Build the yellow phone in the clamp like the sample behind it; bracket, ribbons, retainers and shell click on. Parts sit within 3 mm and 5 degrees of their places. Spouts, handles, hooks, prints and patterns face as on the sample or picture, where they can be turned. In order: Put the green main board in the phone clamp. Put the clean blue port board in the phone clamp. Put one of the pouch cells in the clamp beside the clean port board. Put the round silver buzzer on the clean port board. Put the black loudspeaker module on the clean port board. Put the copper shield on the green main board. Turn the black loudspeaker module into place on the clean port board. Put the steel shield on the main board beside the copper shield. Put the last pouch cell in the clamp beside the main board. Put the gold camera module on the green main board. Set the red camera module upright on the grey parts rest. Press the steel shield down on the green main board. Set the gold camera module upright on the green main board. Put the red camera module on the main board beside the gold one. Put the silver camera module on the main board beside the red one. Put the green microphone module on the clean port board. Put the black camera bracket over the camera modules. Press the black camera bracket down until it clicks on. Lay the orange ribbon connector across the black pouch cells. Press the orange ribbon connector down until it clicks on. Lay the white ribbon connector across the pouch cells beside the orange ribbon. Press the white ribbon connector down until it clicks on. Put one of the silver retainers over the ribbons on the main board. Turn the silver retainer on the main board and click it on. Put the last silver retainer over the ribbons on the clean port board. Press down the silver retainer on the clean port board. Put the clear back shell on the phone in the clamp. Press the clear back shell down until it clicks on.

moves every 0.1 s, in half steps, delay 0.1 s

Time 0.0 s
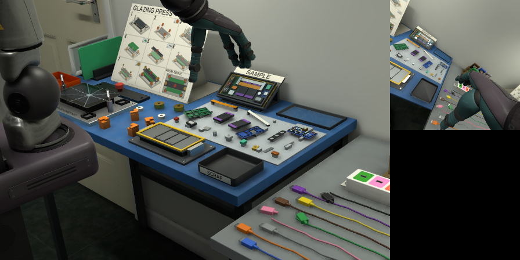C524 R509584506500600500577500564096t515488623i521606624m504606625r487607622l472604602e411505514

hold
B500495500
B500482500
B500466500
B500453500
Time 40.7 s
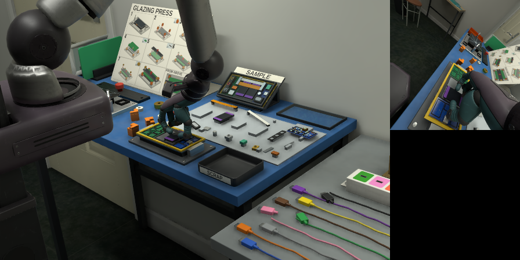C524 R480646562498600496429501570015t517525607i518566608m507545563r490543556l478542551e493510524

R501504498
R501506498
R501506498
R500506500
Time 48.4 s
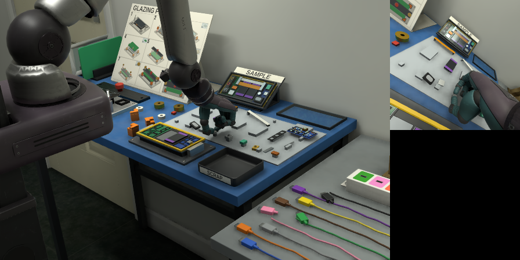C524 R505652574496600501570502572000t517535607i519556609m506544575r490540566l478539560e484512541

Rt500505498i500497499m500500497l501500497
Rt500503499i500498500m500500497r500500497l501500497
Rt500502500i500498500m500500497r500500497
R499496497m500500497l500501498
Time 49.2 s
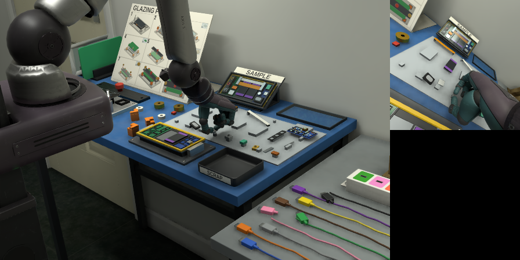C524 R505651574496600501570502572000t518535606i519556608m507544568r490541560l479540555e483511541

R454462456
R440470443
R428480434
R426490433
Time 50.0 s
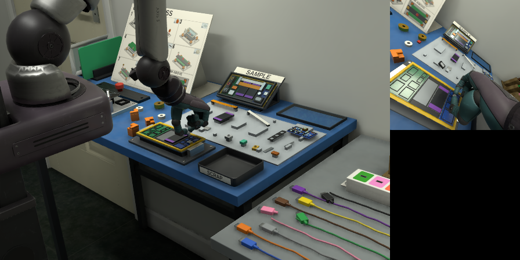C524 R488644558496600501570502572000t518535606i519556608m507544568r490541560l479540555e480505538

hold
hold
hold
hold
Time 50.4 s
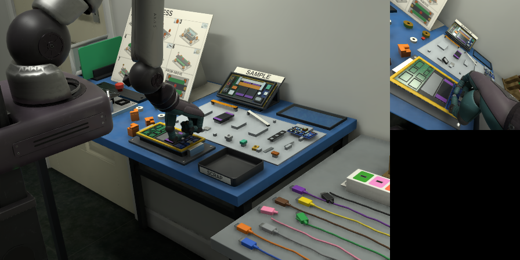C524 R485646556496600501570502572000t518535606i519556608m507544568r490541560l479540555e481508539

hold
R501500498
R501502498
R501504498
R501506498
hold
R501504498
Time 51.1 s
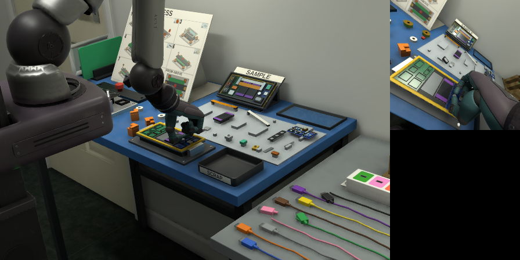C524 R485647556496600501570502572000t518535606i519556608m507544568r490541560l479540555e482508539

R499504497
R499504497
R501504496
hold
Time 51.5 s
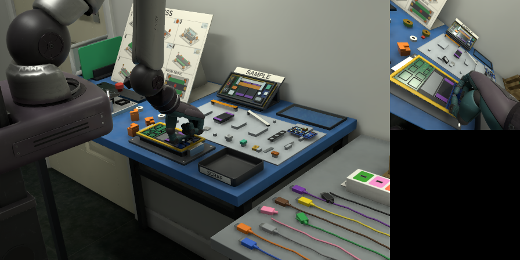C524 R485648556496600501570502572000t518535606i519556608m507544568r490541560l479540555e482509540

R501500498i500497499m500500499
R499500497t500504499r499501499l500501499
Rm500500498
Ri501496498
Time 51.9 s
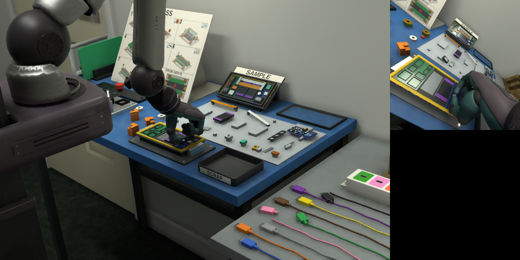C524 R485648556496600501570502572000t518535606i519556608m507544568r490541560l479540555e482509539

hold
hold
R498504499r500500499l500500499
R497504501t501504498m500501499r500501498
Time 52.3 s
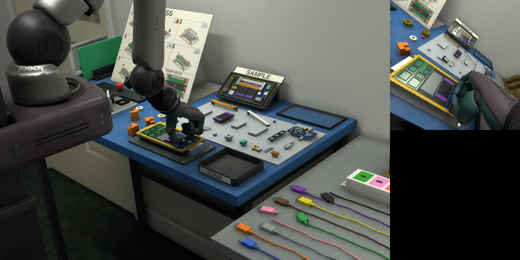C524 R485648556496600501570502572000t517535606i519556608m507544566r490542559l478541554e482509539

R499504504i501495497m500501498l500500498
Ri501496498
R500502500
Rl501500500
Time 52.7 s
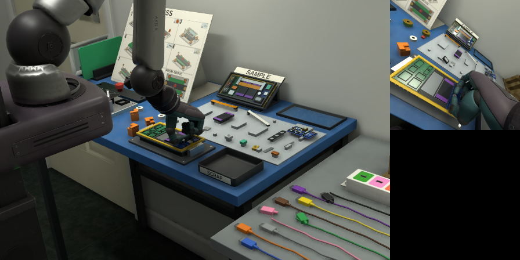C524 R485648556496600501570502572000t518535606i519555608m507545565r490543558l478541552e482509540

hold
hold
R499498497
Rm500500501r500499501l500500501
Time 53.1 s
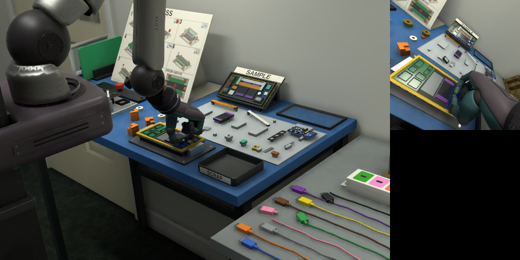C524 R485648556496600501570502572000t518535606i519555608m507545564r490543558l479541552e482509540

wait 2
Rt500503499i500497499r500500499l500500499
Rt500501500i500499500m500500499l500500499
Rt500498500i500502500
Rt500496500i500504500
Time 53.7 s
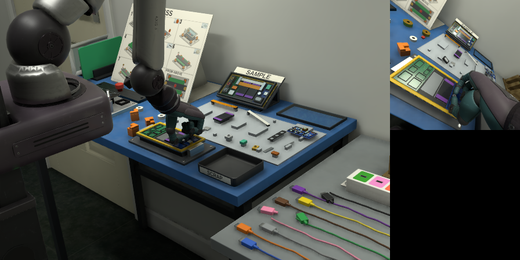C524 R485648556496600501570502572000t518535606i519555608m507545565r490542558l478541552e482509540

hold
Rt500499500i499504500m500499504r500500502l500500502
R502498501t500501500m500499507l501498503
R502494505502500501500m500499507r500499506l501499505
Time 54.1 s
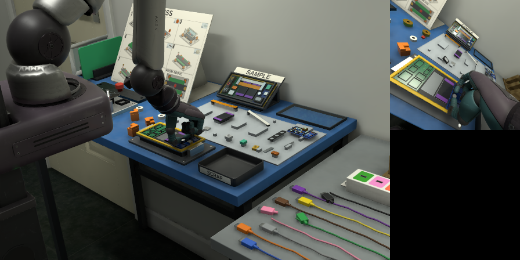C524 R485648556496600501570502572006t518532606i519560608m507544565r490542558l478541552e482509540

R505488517505500504500m500500505l501499504
R509484535509502510500m500500503r500500503l500500503
R514484556514502514500r500500502l500500502
R522490582520504520500r500500502
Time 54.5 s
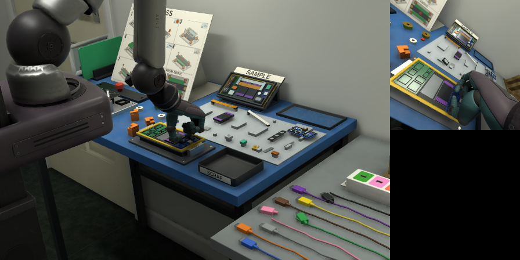C524 R485646558494600503570502572006t517532607i518561608m507544573r490541563l479539557e482508538

R523498595523504525500t500501500l501500501
R525502604527504526500m500500501r500499501l501500501
R523508602527504526500r500499501
R521516590524504523500
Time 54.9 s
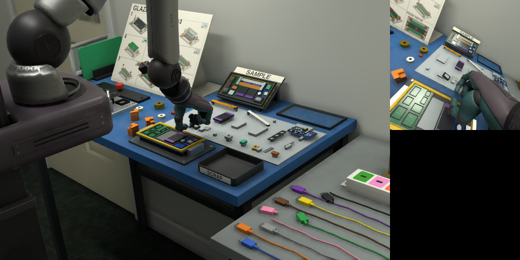C524 R488646573482597515571503570004t518533606i518561608m507543573r490541565l479539559e487509532

R517522572519504519500
R512526549512502513500
R507524528508500507500
R502516511
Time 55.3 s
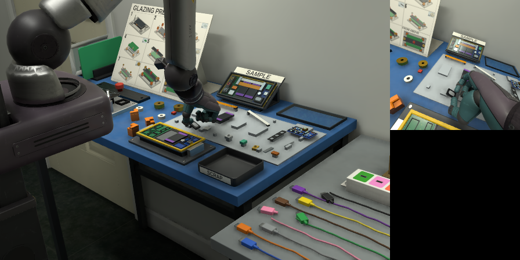C524 R491649587471592526572503569004t518533606i518561608m507543574r490540566l479539559e495517528

hold
hold
hold
R500500500502502501500t500496500i499504500
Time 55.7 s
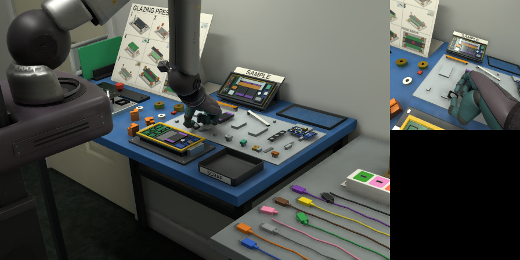C524 R491651588470591527572503570004t518533606i518561608m507543574r490540566l479539559e497520528

hold
R498500499503502499500
R499500497503500499500
R499500497504500499500
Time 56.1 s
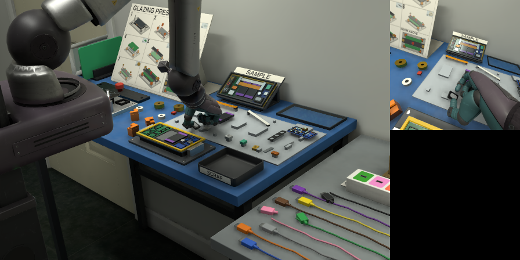C524 R491651589470591528572503569010t518530606i517565608m507543574r490540566l479539559e498521528

R499502497
R498504499503500499500
R498508499
hold
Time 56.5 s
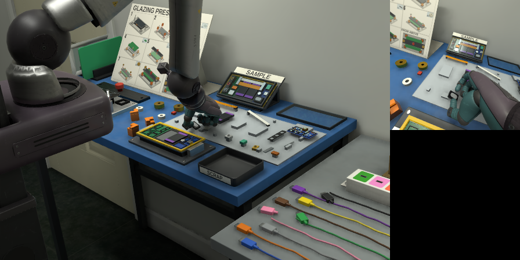C524 R491652589470591530572501569010t518529606i517565608m507543574r490540566l479539559e499522527

hold
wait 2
Rt500505500i501495500
hold
Ri501495500
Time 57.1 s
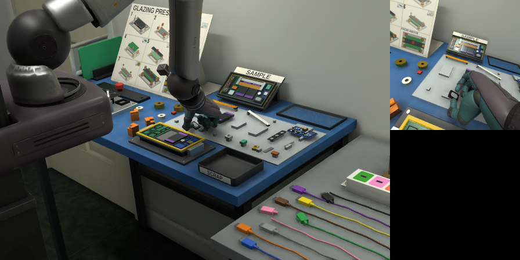C524 R491652589471591530572501569009t518530606i518564608m507543574r490540566l479539559e499523528

Rt500501500i500497500
R499500497t500500499i500497499
Rt500502498i500495497m500500497r500500497l500500498
hold
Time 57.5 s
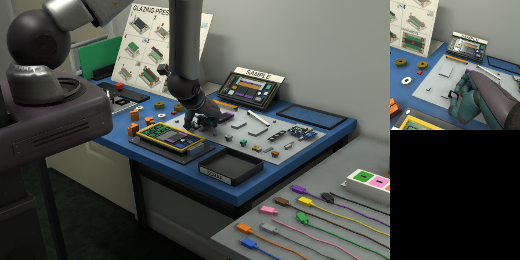C524 R491652589471591530572501569005t518532607i518561609m507543574r490540566l479539559e499523528

Rt500505498i501494498m500500497r500500497l501500497
R499496497m500500497r500500497
R499488497m500500497r500500497l501501498
R497476490498500499500m500500497r500500497l500500498
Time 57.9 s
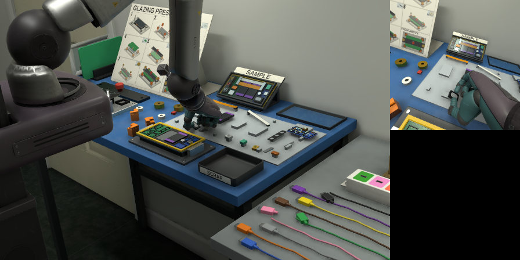C524 R491652589471591530572501569005t518532607i518560609m507544571r490540563l479539556e499523528

R495464479497500497500m500500497r500500497l500500498
R489456458492498493500
R485454435488498487500i501495497m500500497r500501497l500501498
R480458414483498483500
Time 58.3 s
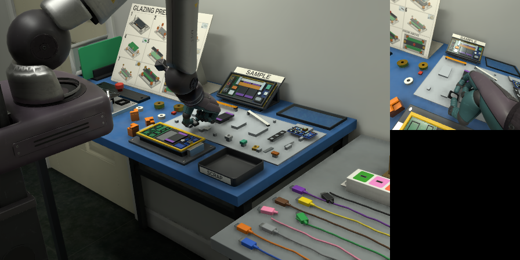C524 R491648586472592528572501569005t517532607i518560609m507544567r490540559l479540554e496517527

R475468398480498480500m500500497l500501498
R472480388478496479500
R471490386478496479500t501505497m500501498r500501499l500501499
R473500391478496479500
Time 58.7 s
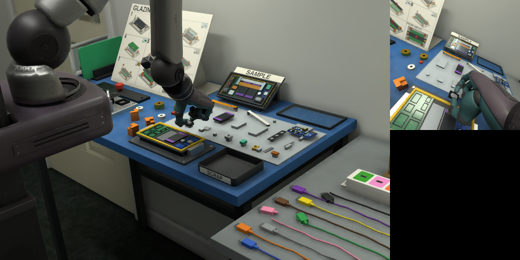C524 R488642571481597518571501570005t517532607i518560609m507544564r490541557l478541552e488507527

R477510405481498483500
R482518426484498486500r499502499
R486522449
R492520468493498495500
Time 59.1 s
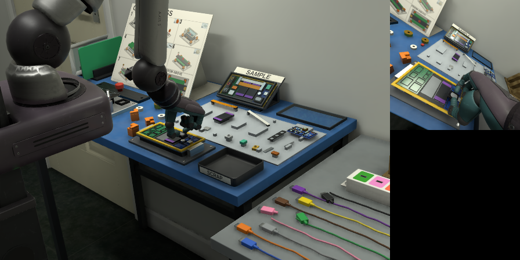C524 R484643554491599507570501571005t518532607i518560609m507545563r490542556l478542551e485506531

R497514484497500497500
R498506493
hold
hold
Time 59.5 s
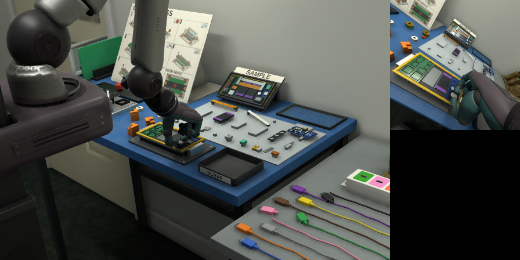C524 R483646550493600504570502571005t518532607i518560609m507545563r490543556l478542551e487509533

hold
R501500498
R501502498500498500500
R501504498
R500504500
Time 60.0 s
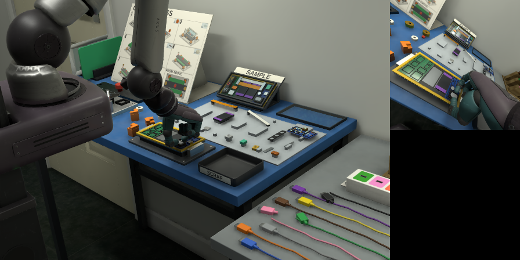C524 R483646550494600504570502572005t518532607i518560609m507545563r490543556l478542551e487509533

R500504500
R500504500
R499504497
R499500497
hold
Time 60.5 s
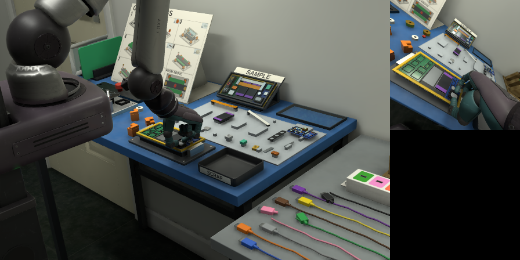C524 R484647551494600504569502572006t518532607i518560608m507545563r490543556l478542551e487510534

hold
hold
hold
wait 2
R500500500
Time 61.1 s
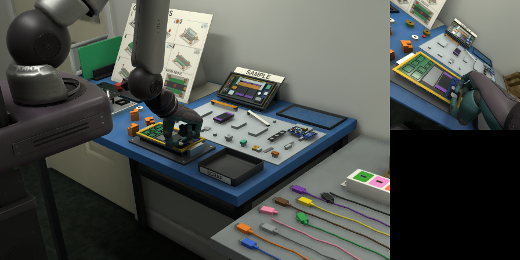C524 R483647550494600504569502572006t518532607i518560608m507545563r490543556l478542551e487510534

R499500502
R497500501
R496500499
R498500495
